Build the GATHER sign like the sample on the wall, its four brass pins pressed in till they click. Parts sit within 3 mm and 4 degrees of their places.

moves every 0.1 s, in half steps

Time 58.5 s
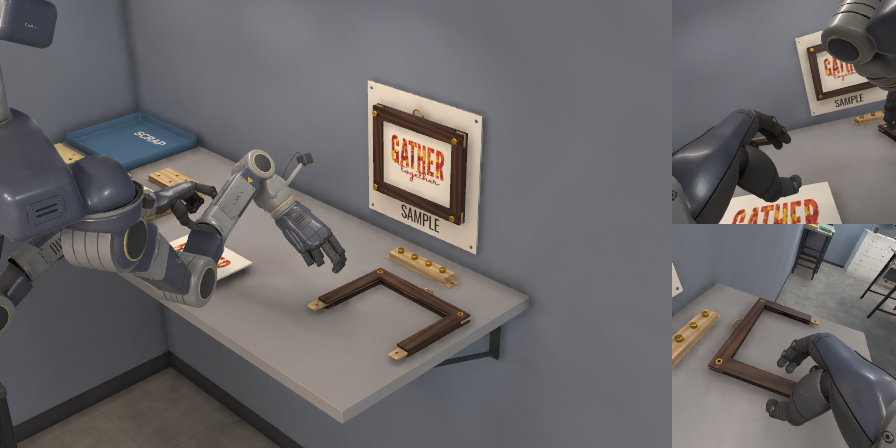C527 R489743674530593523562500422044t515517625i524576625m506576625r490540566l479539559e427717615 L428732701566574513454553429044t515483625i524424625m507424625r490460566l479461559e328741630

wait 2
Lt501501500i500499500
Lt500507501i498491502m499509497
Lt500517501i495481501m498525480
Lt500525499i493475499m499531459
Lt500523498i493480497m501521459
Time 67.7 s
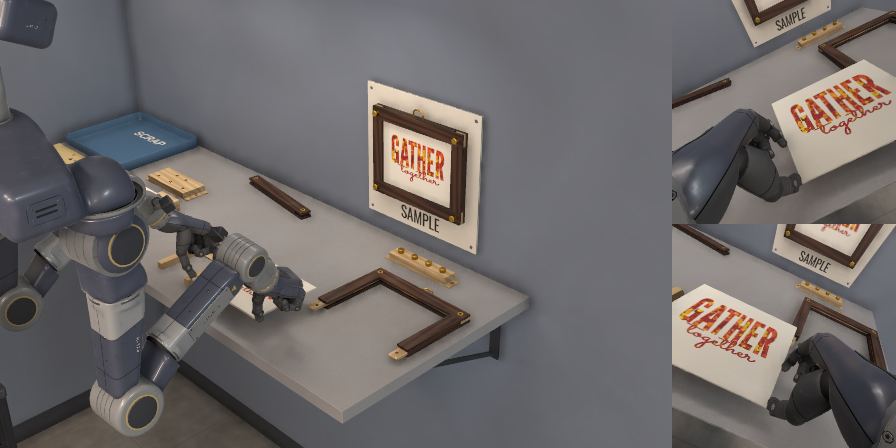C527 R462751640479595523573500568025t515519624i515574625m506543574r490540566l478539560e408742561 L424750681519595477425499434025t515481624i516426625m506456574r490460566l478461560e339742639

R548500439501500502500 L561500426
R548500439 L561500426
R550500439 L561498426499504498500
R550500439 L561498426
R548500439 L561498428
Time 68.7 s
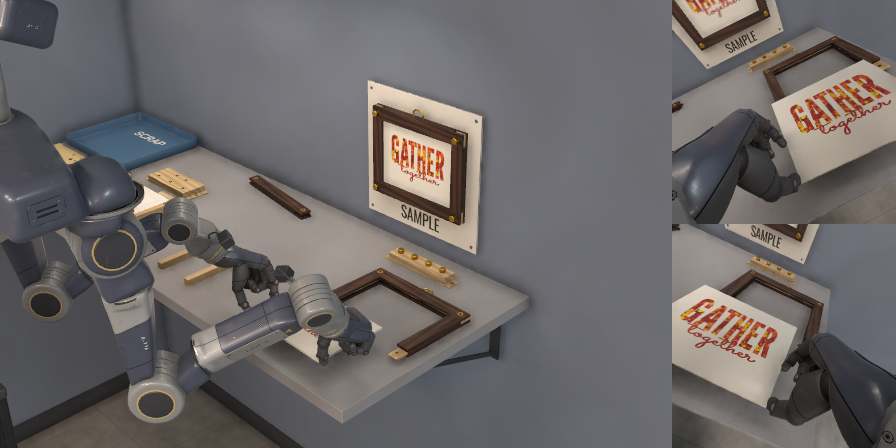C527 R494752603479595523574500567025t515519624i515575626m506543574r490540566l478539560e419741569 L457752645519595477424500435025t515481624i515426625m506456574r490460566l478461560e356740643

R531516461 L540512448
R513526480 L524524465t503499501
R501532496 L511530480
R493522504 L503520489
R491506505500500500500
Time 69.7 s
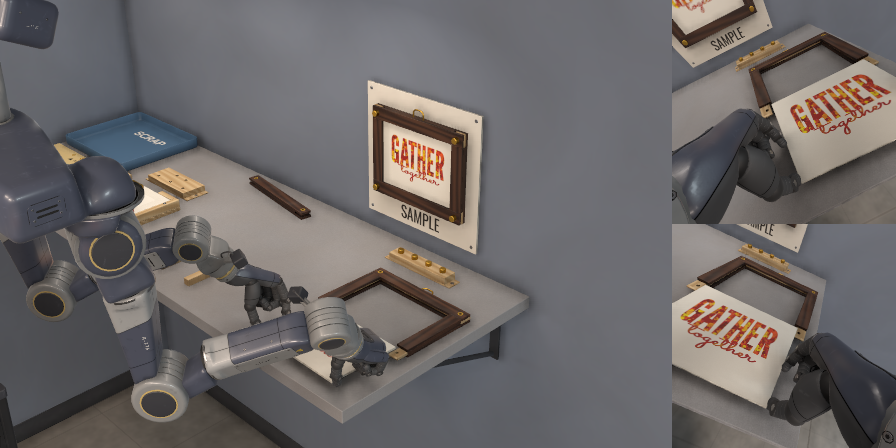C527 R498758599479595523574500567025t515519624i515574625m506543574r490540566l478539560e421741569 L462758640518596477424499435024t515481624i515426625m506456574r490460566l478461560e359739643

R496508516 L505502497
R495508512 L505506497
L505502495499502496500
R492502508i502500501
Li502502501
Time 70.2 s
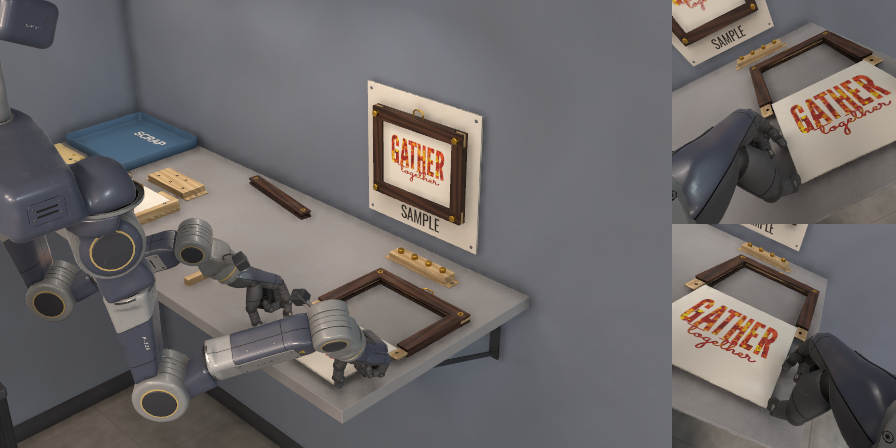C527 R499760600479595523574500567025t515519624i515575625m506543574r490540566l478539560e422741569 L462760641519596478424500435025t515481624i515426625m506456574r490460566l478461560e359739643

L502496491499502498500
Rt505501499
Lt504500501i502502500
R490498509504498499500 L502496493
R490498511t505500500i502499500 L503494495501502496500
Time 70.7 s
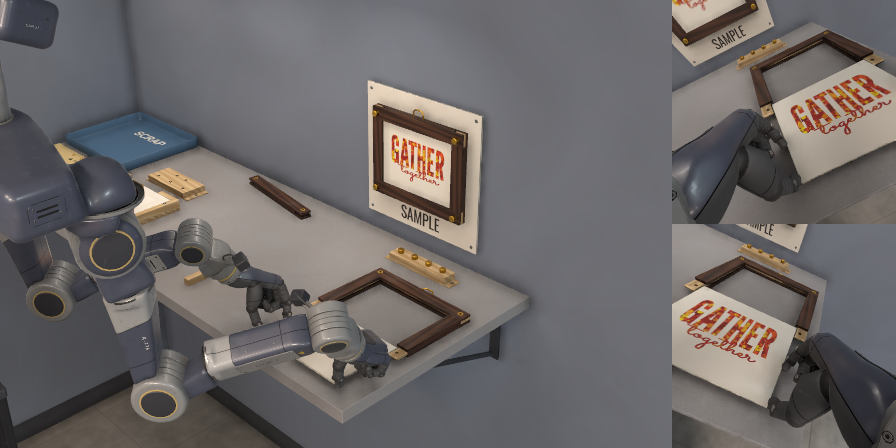C527 R499760600480595524574499567024t515520623i515575626m506543574r490540566l478539560e421741569 L462760641519596478425500434024t515481625i515426626m506456574r490460566l478461560e359739643

R493498512502496499500t505500501 L505494495
R495498512502496499500 L507496494i502501499
R495500512 L507496496
R494500510501498502500 L507496494
R492500510 L507496494
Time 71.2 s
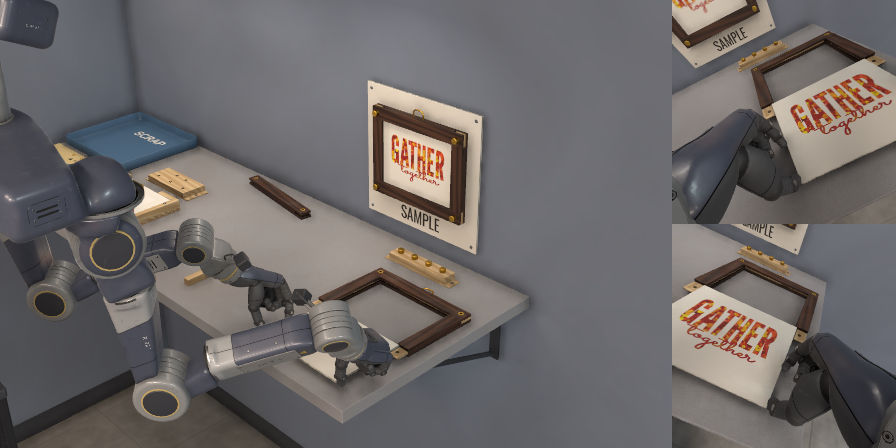C527 R500760601480595524574498567025t515519624i515574625m506543574r490540566l478539560e422741569 L463760642520596479425501434025t515481625i515426625m506456574r490460566l478461560e359739643

R492500510 L505496495498504499500
R493500512499498502500 L505496495
R495500512 L507496494498502499500t504499499
L507496494
R494500510501496502500 L507496494498502499500i502501501
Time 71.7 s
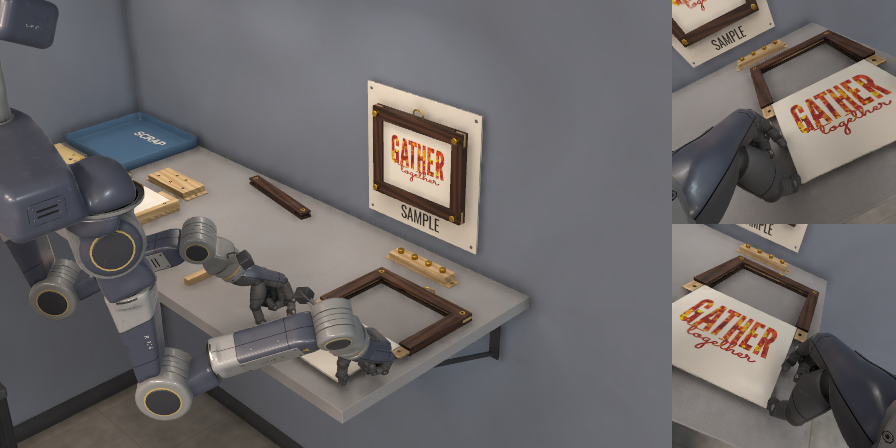C527 R501760601479595523574499567025t515519624i515574625m506543574r490540566l478539560e423741570 L464760643519596478424500435025t515481624i515426625m506456574r490460566l478461560e360739643

R494500510
R495498512499498502500 L505496495498502499500t502499500i501501500m500500499l501500499
R495498514500498500500 L507496496t500498501i500501500r500500499
R498498515 L510496499499502496500r500500498
R503500518502498499500 L515496502m500500499l500500499
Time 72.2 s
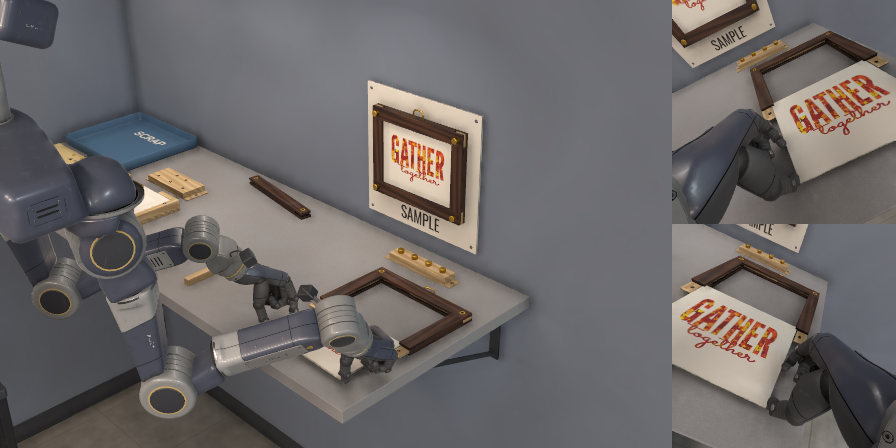C527 R503760603479595523574500567025t515519624i515574625m506543574r490540566l478539560e424740570 L466760644519596478424500435024t513480625i514425625m506456573r490460565l479461559e361738644

R508498521 L518494506
R503498518 L513494503
hold
L502496493
hold
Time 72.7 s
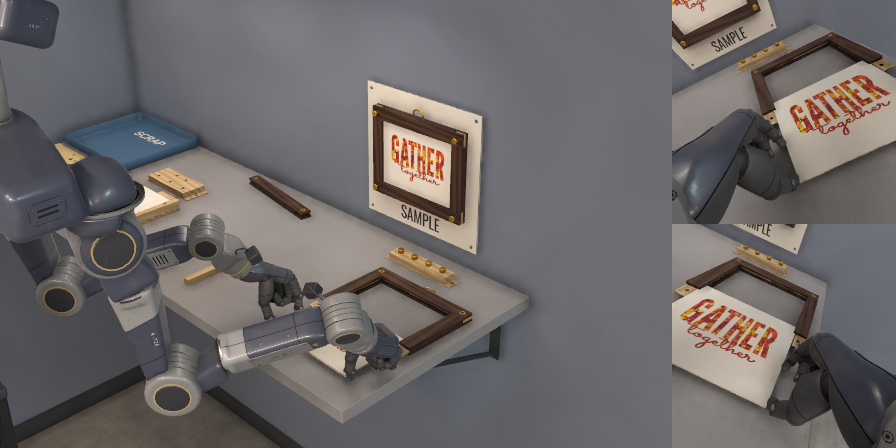C527 R504760605480595523574499567025t515519624i515574625m506543574r490540566l478539560e426740571 L468760646519596478425500434024t513479625i514425626m506456573r490460564l479461558e363738644

Ri501500500
R496498509502500501500t504499501i501502500 L505494497499498498500t502500500
R505498511502506501500 L509494502499490498500t502502500i501501500r500500501
R507496511505510495500 L507494504504488493500t502503500i501500500m500500501l500500501
R505494509513510486500t504499500 L505492503512490484500t503503500i501499500
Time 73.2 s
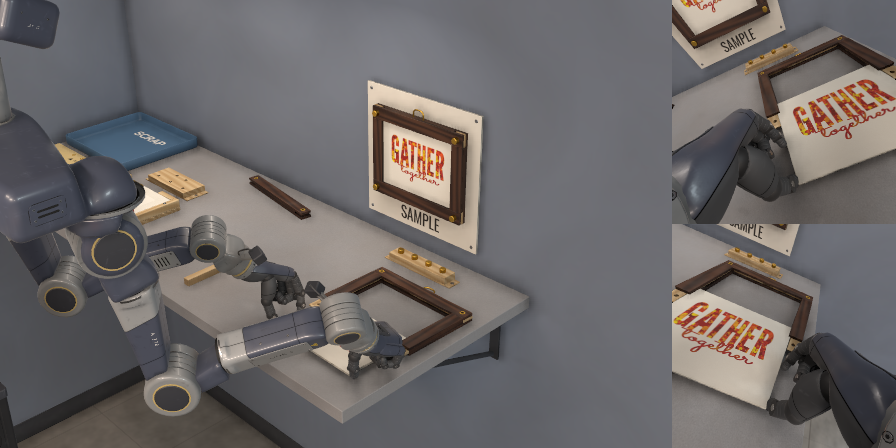C527 R507760606484595527577495563027t515518625i516576625m506543574r490540566l478539560e425740571 L469759647524595482429504429025t511481624i514425626m506457573r490460565l479461559e364737644

R500490506520506480500i500501500 L501490502519492476500t505503500r500500501
R497488505522502475500i499500500 L500488500522496473500m500500501
R507492511518502481500 L510490506515500479500t507501500
R520496521508502492500 L523494517t508500500
R529498530 L534498526
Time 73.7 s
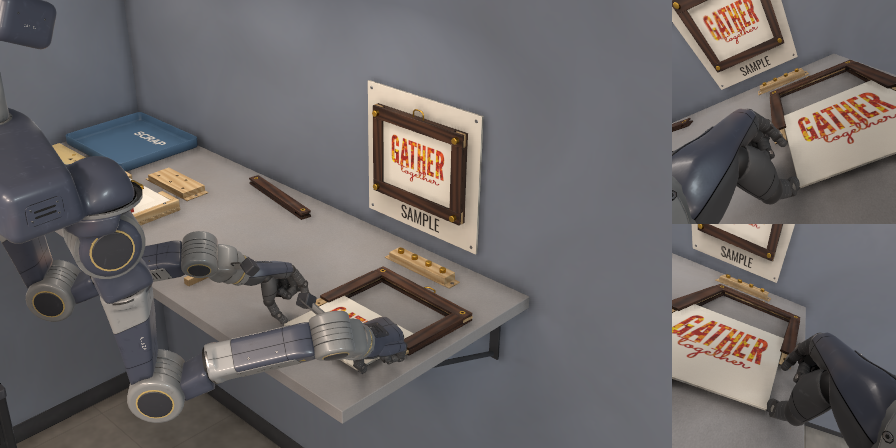C527 R511758610498592540577476560027t514517625i515576625m506543574r490540566l478539560e420741569 L473757651538592494433524430028t512484624i515424626m506457574r490460566l478461559e359739643

R532500533t505500499 L537500529t508499500
R527500530499500502500 L531498525498500501500t509499501
R519496524 L524496520
R515496510 L511494518t509499501
R513498494 L494496516499500498500t509498500
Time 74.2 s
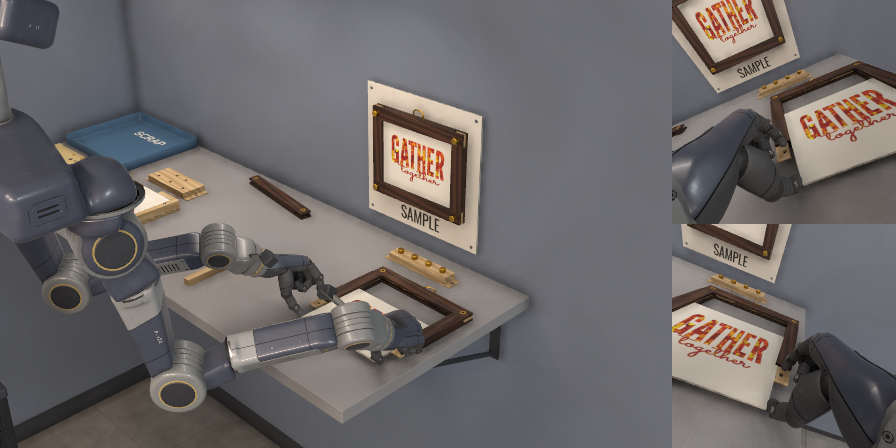C527 R518758615497592539577477560027t516517624i515576625m506543574r490540566l478539560e428739573 L480757657537593494432523430028t517483625i515424626m506457574r490460566l478461559e366736645

R502498485500498500500 L482498511500502500500
R487498481498496501500t502500501 L478502502499502502500t502499500
R475500486498494501500t497500501 L481504491499504502500t495500500
R469500494498492499500t496500501 L488500480500508500500t493501500
R469500506498492499500 L500500471501510502500
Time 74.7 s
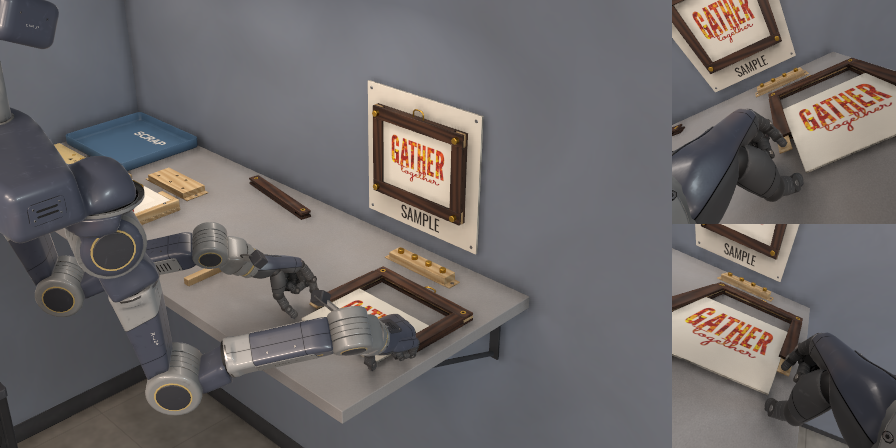C527 R514758612495593537573478564028t516517625i515576625m506543574r490540566l478539560e426740572 L476758655536593491428521433027t517482625i515424626m506457574r490460566l478461559e362738645

R467500525498492499500 L518500466501508502500
R475500531500494500500 L524500475502506499500
R484500525500496500500 L521498486
R497498519 L515498496
R506498515 L512498507
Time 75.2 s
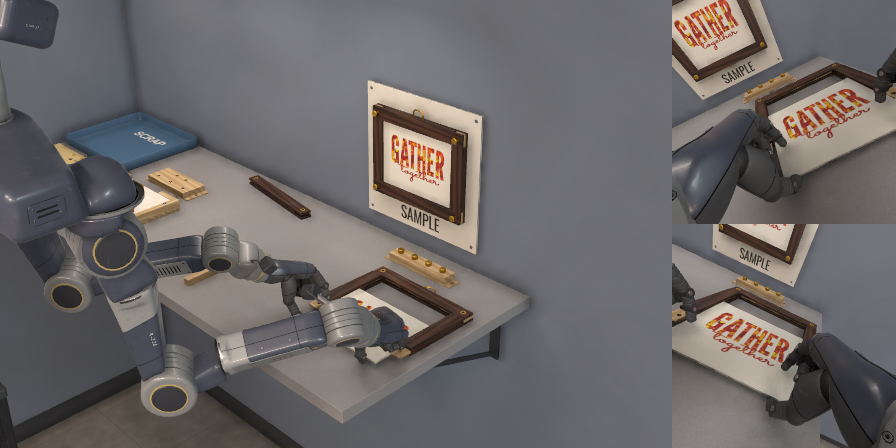C527 R510759618493593536571479568027t515517625i515576625m506543574r490540566l478539560e424740571 L482758650535593491426522436027t515482625i515424626m506457574r490460566l478461559e367736645

R514498515 L514498515
R517496518 L517496518
R517496518t500501499 L517498518
R517498516 L515498519
R511498511 L510498514
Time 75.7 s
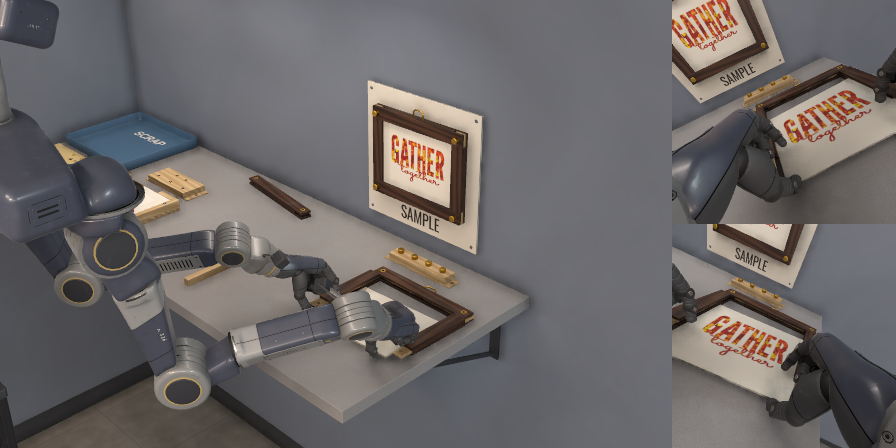C527 R516759623493593536571479568027t515518624i515576625m506543574r490540566l478539560e429739574 L487758655535593491426521436027t515483625i515424626m506457574r490460566l478461559e371734646

L503498505500500500500
hold
hold
L496498499
R498498501
hold
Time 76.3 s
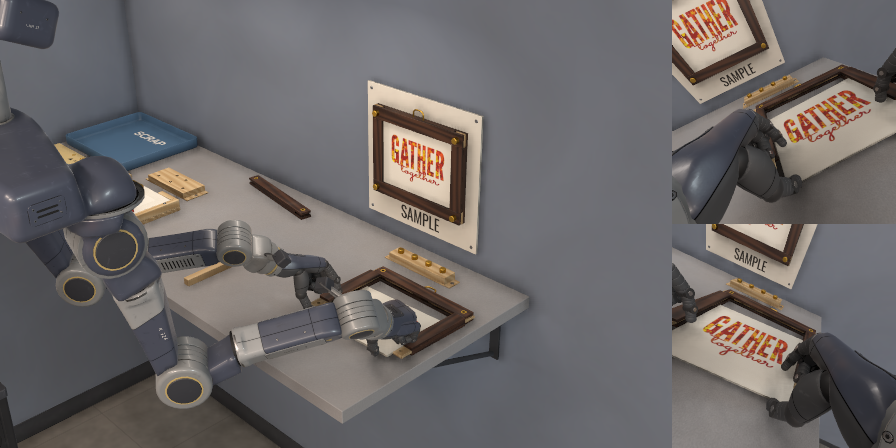C527 R516758623493593537571478567027t515518624i515576625m506543574r490540566l478539560e429738574 L487758655535593491426521436027t515483625i515424626m506457574r490460566l478461559e372733647

R499498502 L494498502
hold
hold
R496492501 L498494501
R496470501 L498474501
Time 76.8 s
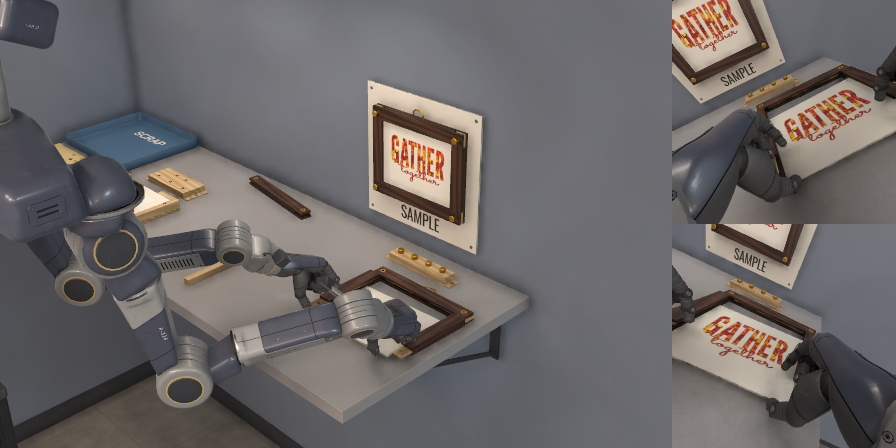C527 R516758623493593537571478567027t515518624i515576625m506543574r490540566l478539560e430738574 L487758656535593491426521436027t515483625i515424626m506457574r490460566l478461559e372733647

R498446501 L498448501
R498432499 L496434501
R496432499 L496434499
R496456499 L496458501
L498486499
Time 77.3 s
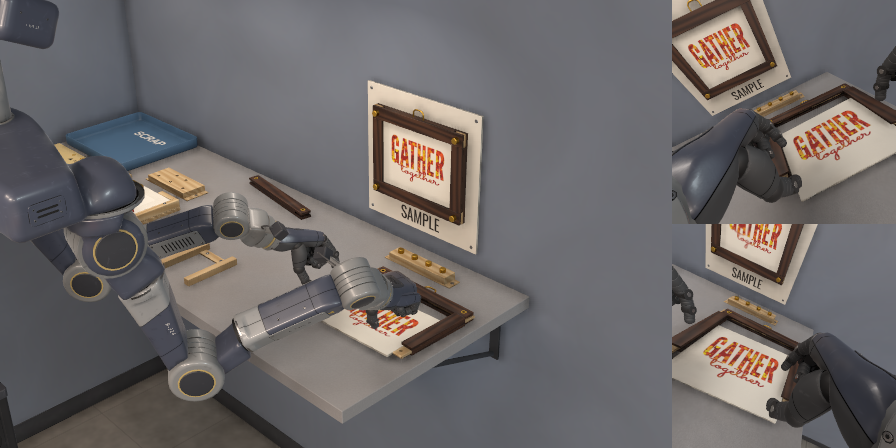C527 R516743623494593536571478567027t515518624i515576625m506543574r490540566l478539560e434736576 L487744656535593491426521436027t515483625i515424626m506457574r490460566l478461559e376731647

R498496501
hold
B501499500
B506492499
B515481498
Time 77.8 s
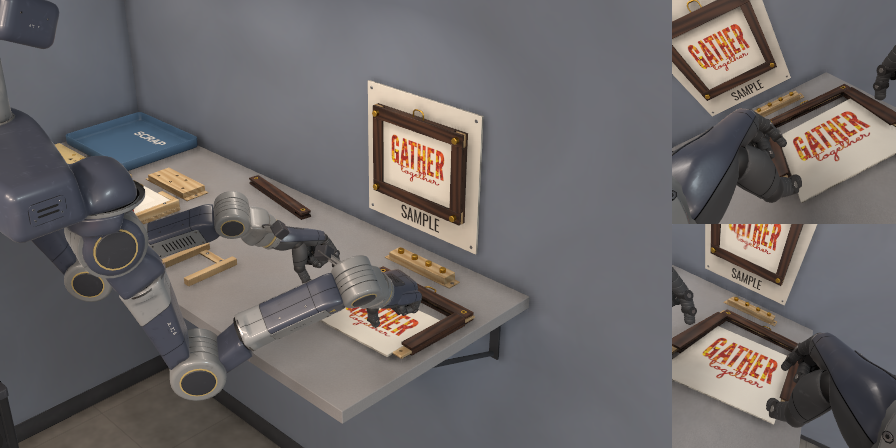C527 R517742623494593536571478567027t515518624i515576625m506543574r490540566l478539560e436736576 L488743655535593491426522436027t515483625i515424626m506457574r490460566l478461559e377731647

L504502499 B523472497
B525471497
B519477498
B509489499
hold
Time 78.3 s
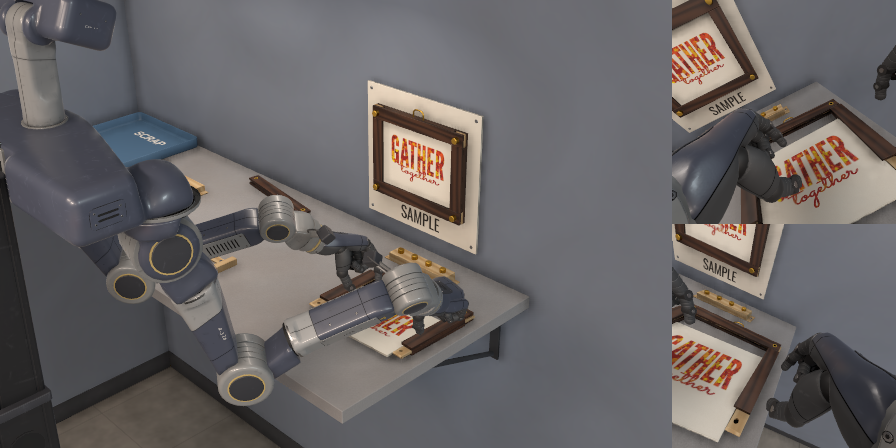C527 R537745619493593537572479567027t515518624i515576625m506543574r490540566l478539560e452736573 L508745652534594490425521437027t515483625i515424626m506457574r490460566l478461559e394731645

hold
hold
hold
hold
hold
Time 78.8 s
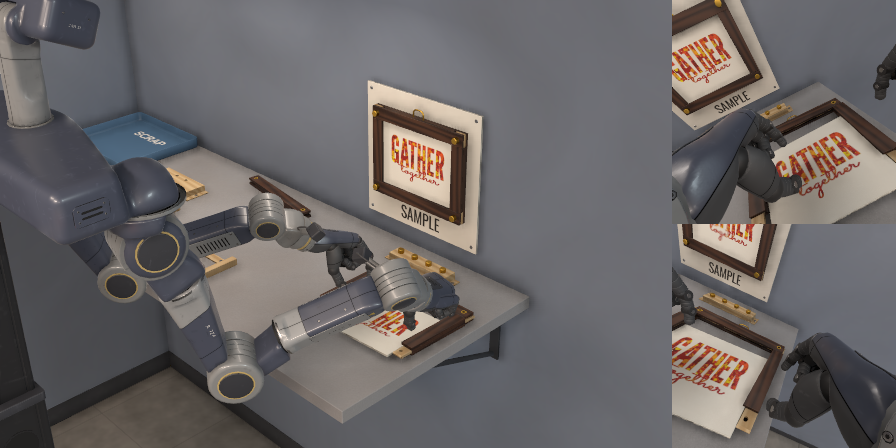C527 R533743620494593536571479567027t515518624i515576625m506543574r490540566l478539560e451736574 L504744653535593490425521437027t515483625i515424626m506457574r490460566l478461559e393731645

hold
hold
hold
R496498530489500507500t500496500i500504500 L502504522494498510500t500503500i500497500
R498502561479500514500t500488500i500512500 L511512541487496522500t500511500i500489500
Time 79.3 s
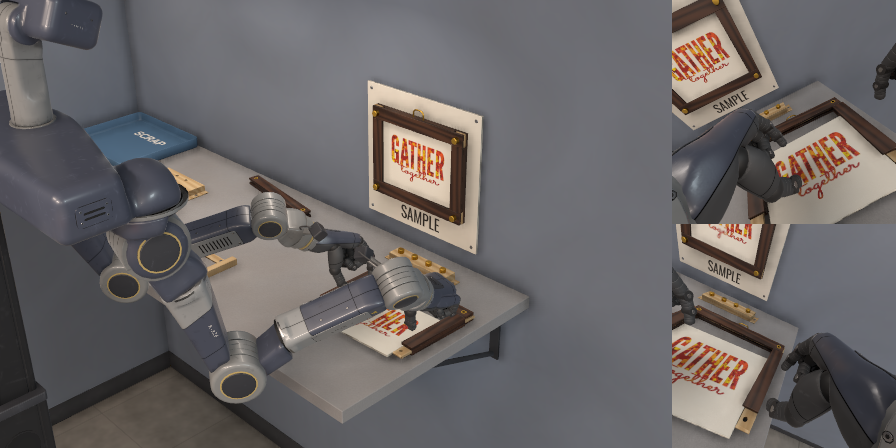C527 R532743622492594534572482567027t515517624i515577625m506543574r490540566l478539560e453736575 L505744654532594489425518436028t515483625i515424626m506457574r490460566l478461559e395730646

R497506575476502517500t500482500i500518500 L514512550484494525500t500518500i500482500
R495512574476502517500 L510512551484494525500
R492516570475500515500 L505510548484496525500
R490518565477500514500t500497500 L503508543485496523500
R492510539488500509500 L500504525493496512500
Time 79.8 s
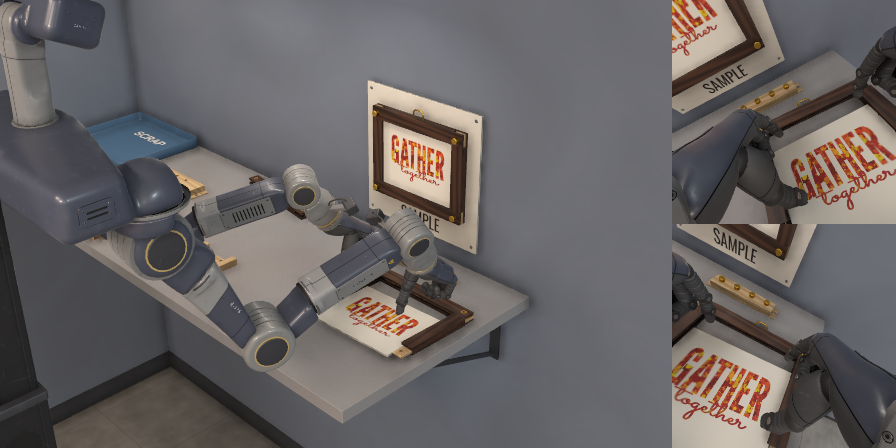C527 R531747641476597511573510568054t515500624i515594625m506543574r490540566l478539560e462727585 L507748667510596475427490432054t515501625i515406626m506457574r490460566l478461559e407719651

R497502511496500501500 L498500507499498504500
hold
hold
L498498501
hold
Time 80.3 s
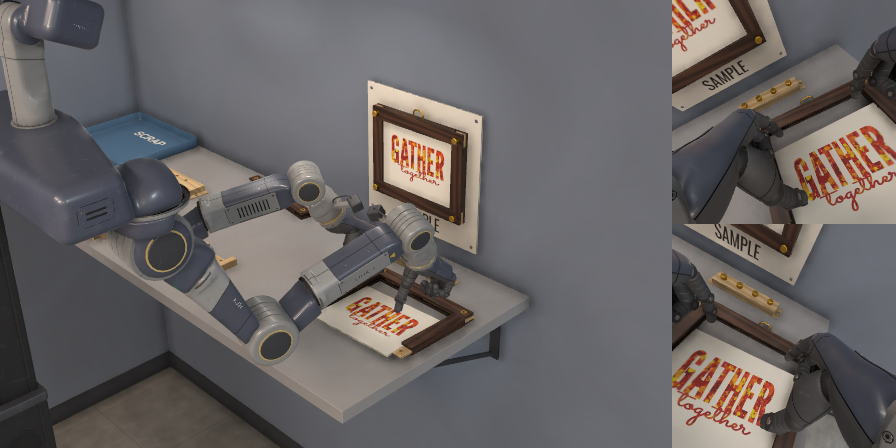C527 R531748642476597509573512568054t515499624i515594625m506543574r490540566l478539560e463727586 L507748667508596475428488432055t515501625i515406626m506457574r490460566l478461559e408718652

hold
R496498501
hold
hold
hold
hold
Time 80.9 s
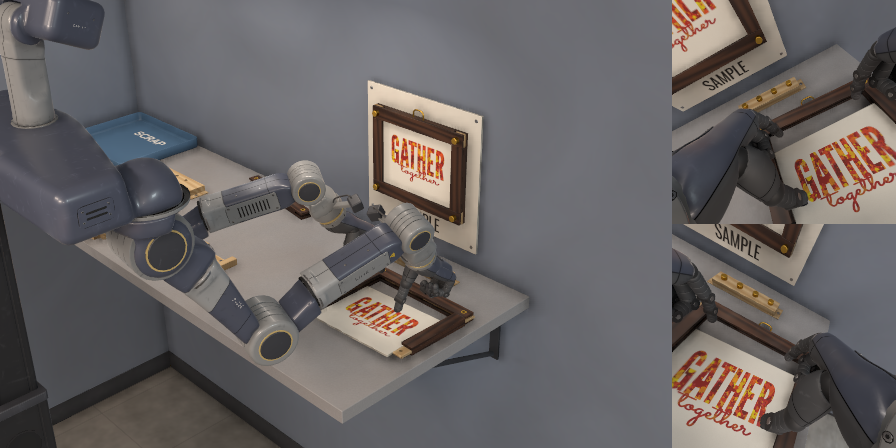C527 R531748642476597510573511568054t515499624i515594625m506543574r490540566l478539560e463727586 L507748668508596475428488432055t515501625i515406626m506457574r490460566l478461559e408717652

R500516500501500502500 L500514500
R502532501 L500530500
R500538500 L499538498
R498534501 L498534499499500498500
R498526501 L496528501
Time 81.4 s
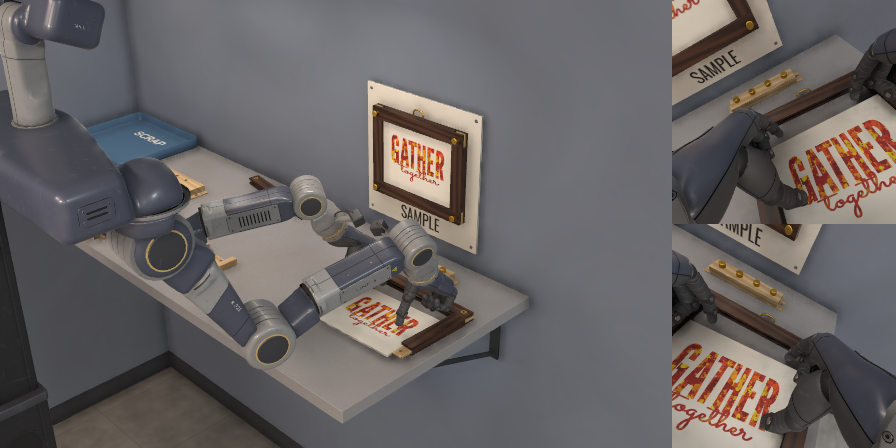C527 R532756643475596510572512568054t515499624i515594625m506543574r490540566l478539560e461728585 L508756667508596474428488432055t515501625i515406626m506457574r490460566l478461559e407719651

R496520499 L496520501
R496514499 L496512501
R496506499 L495506497
R484500488 L484502488
R471498477 L473498476
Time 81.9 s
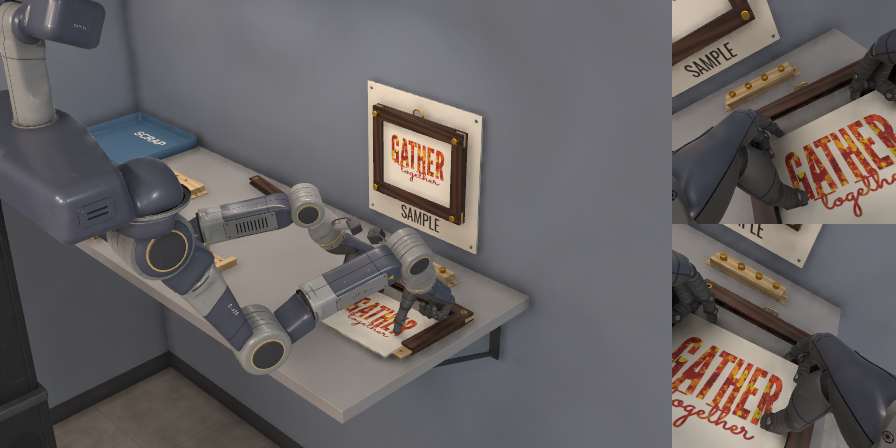C527 R530759641475596510573512568055t515499624i515595625m506543574r490540566l478539560e459730584 L506759666509596474428488432055t515501625i515406626m506457574r490460566l478461559e405721651

R466498472 L466498472
R467498471i500499500 L466498472
R470498473 L469500471
R470498475 L470500473
R470500475 L470500473
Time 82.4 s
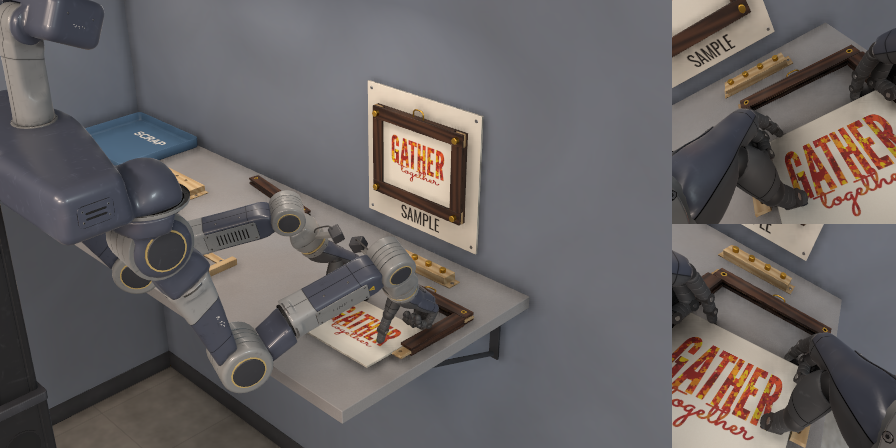C527 R522759633475596510573512568054t515499624i515594625m506543574r490540566l478539560e452735579 L498759658509596475428489431055t515501625i515405625m506457574r490460566l478461559e398727647

R468500473 L470500473
R467498471 L468500473
R470498473 L468498473i500501500
R470498473 L470498473
R469498475 L470500473
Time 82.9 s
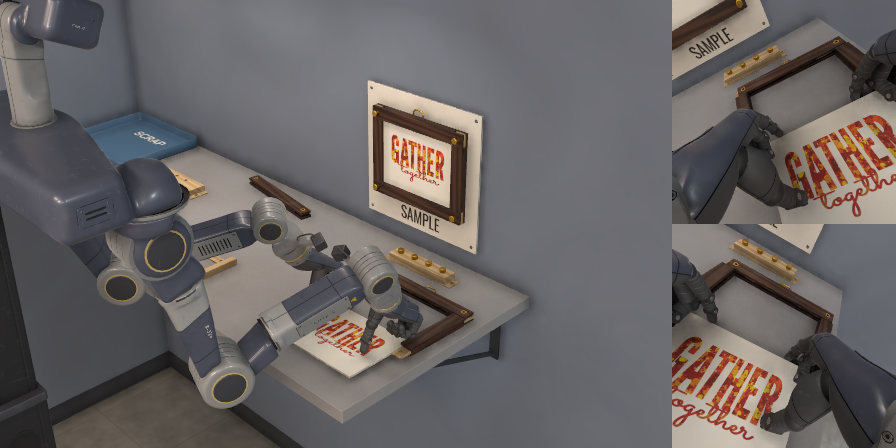C527 R514759626475596510573512568054t515499624i515594625m506543574r490540566l478539560e445738574 L491759651509596475428489431055t515501625i515406625m506457574r490460566l478461559e392732645

R469500475 L468500473
R468500473 L468498473
R470498473 L470498473
R470498473 L470500473
R469500475 L469500475498502501500
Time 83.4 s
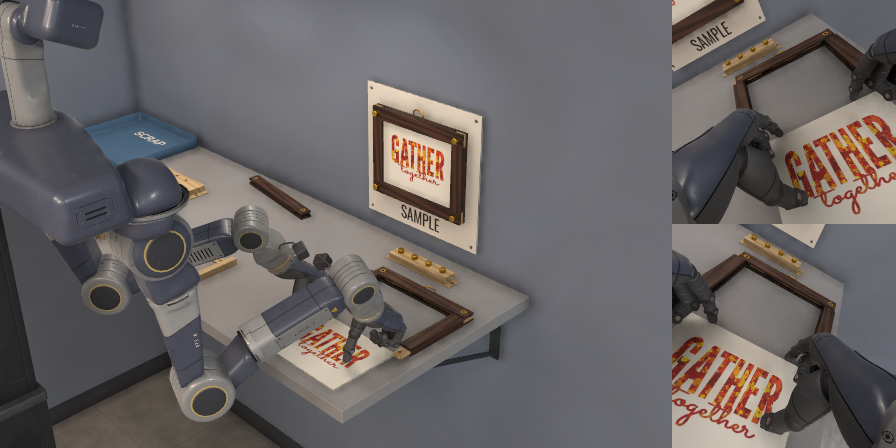C527 R506759618475596510573512568054t515499624i515594625m506543574r490540566l478539560e438741568 L482759643509596475428489432055t515501625i515406625m506457574r490460566l478461559e385736642

R467500476 L469500475
R467498476 L467500476
R467498476 L467500476
R467500476 L467500476
R469500477 L470500479
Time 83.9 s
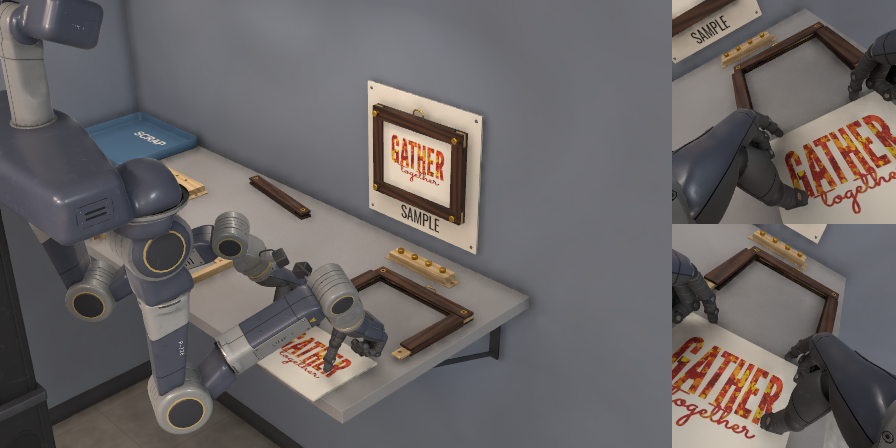C527 R497759611475596510573512568054t515499624i515594625m506543574r490540566l478539560e429742563 L473759637509596474428488432055t515501625i515406625m506457574r490460566l478461559e378738640

R480498487 L482500486
hold
hold
hold
hold
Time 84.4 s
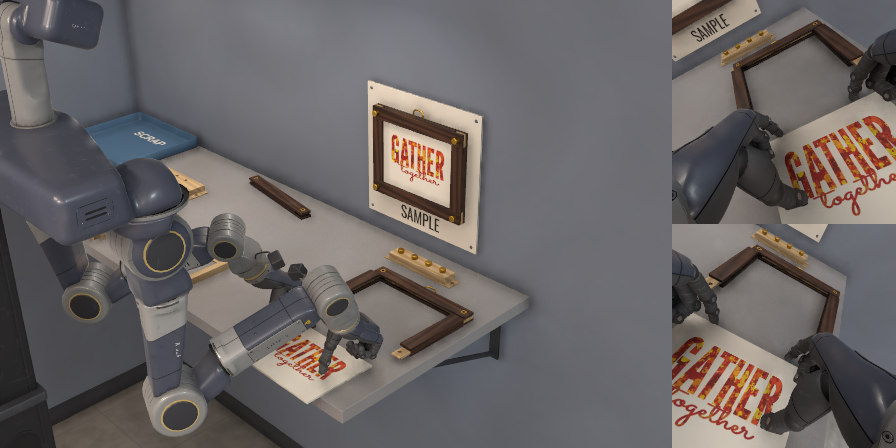C527 R496759610475596510572512568054t515499624i515594625m506543574r490540566l478539560e427742561 L472759635508596474428488432055t515501625i515406625m506457574r490460566l478461559e377739640

hold
R498498499
R497498497
hold
L498498501
R498500501
hold
R501484504 L501484504
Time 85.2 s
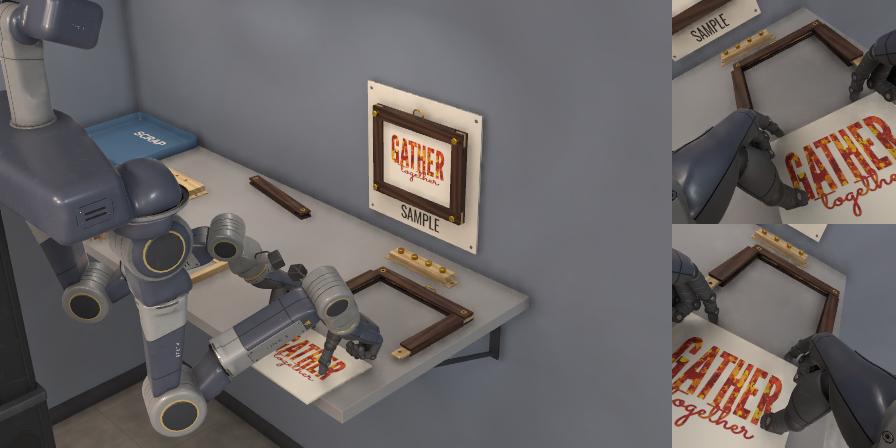C527 R496759610475596510573512568054t515499624i515594625m506543574r490540566l478539560e427742561 L472759635508596474428488432055t515501625i515406625m506457574r490460566l478461559e377739640

R509456510 L509456510
R514436515 L514436515
R514430515 L514432515
R509446512 L509446510
R501474504 L501474504
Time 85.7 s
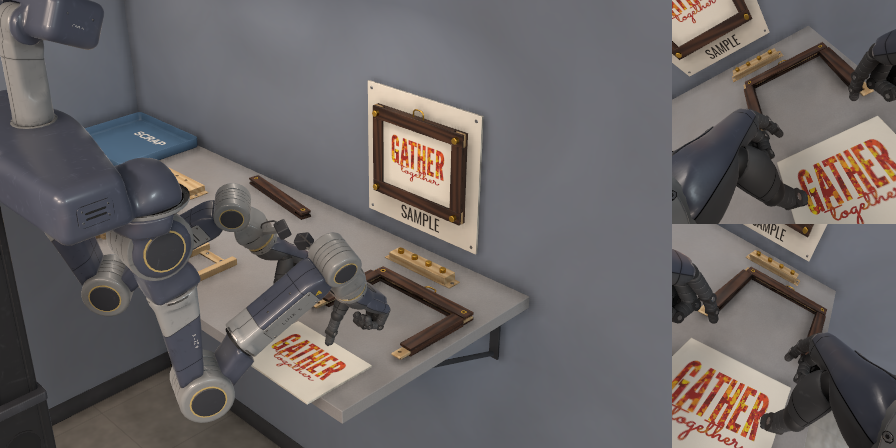C527 R499746613475596510573512568054t515499624i515594625m506543574r490540566l478539560e438741568 L476746639509596474428488432055t515501625i515406625m506457574r490460566l478461559e386735641

hold
hold
hold
R541506514504502499500 L514506536501502498500
R584514527507502496500 L527510569503502495500
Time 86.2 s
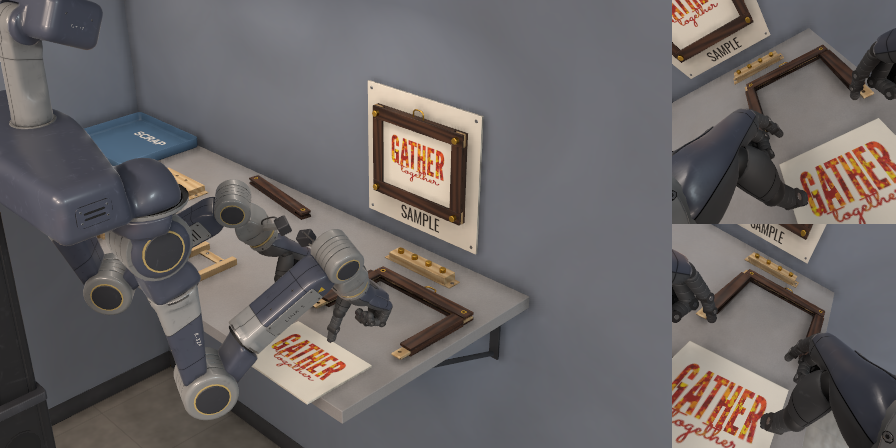C527 R502745614475596511573511567054t515499624i515594625m506543574r490540566l478539560e441740570 L477745642509596474427489433055t515501625i515406625m506457574r490460566l478461559e387735642

R600516531507502494500 L532512580504500493500
R599514529507502494500 L531512579504500493500
R596512526507502494500 L529510577504500493500
R594512526508502492500 L527510578504500493500
R595514528508502492500 L527510578502502493500
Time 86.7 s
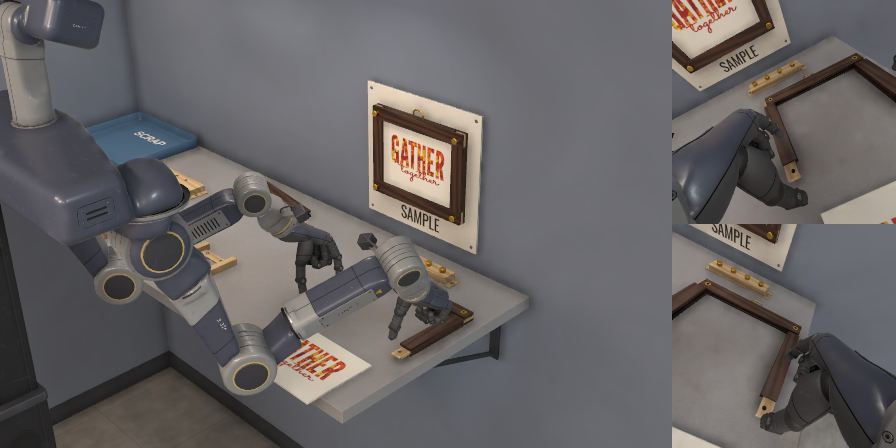C527 R530749623479596518574504567054t515499624i515594625m506543574r490540566l478539560e456733577 L486748664514596478426495433055t515501625i515406625m506457574r490460566l478461559e389733648

R588512526507502494500 L529512577502502493500
R554506517505502495500 L530512579504500493500
R518500506 L526510572504500493500
L513504542
L500498515
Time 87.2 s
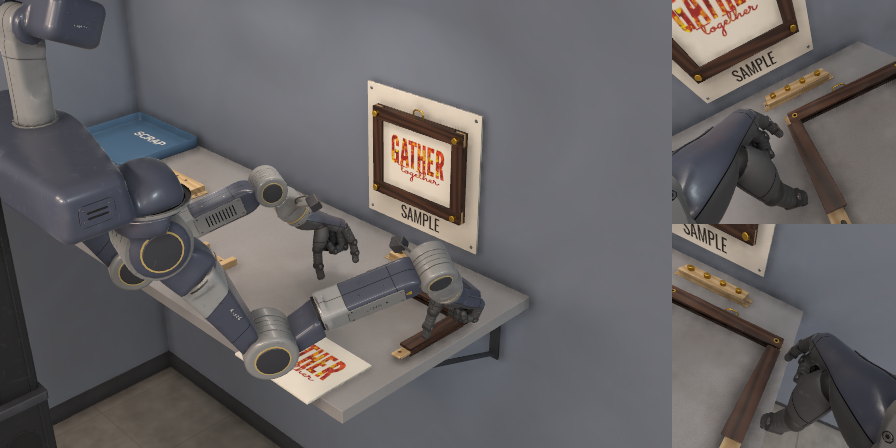C527 R543751627482596521575499566054t515499624i515594625m506543574r490540566l478539560e464729580 L494751683519596479425500434055t515501625i515406625m506457574r490460566l478461559e393729654

hold
hold
hold
L498500499
L498500499
